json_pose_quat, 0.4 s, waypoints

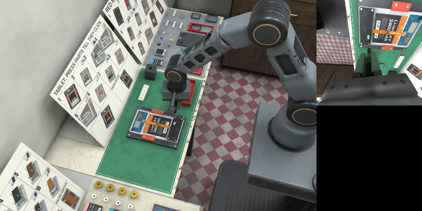R 472 -9 113, 0 -1 -100, 96 28 0, 13. Base. Camera 294 742 1121, 19 -57 -80, -96 -30 -1
{"arm": {"position": [0.472, -0.009, 0.113], "rotation": [0.002, 0.600, 0.800, -0.002], "gripper": 0.013}, "base": [0.000, 0.000, 0.000]}

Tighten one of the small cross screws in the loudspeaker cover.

{"arm": {"position": [0.472, -0.010, 0.107], "rotation": [0.001, 0.753, 0.658, -0.002], "gripper": 0.007}}
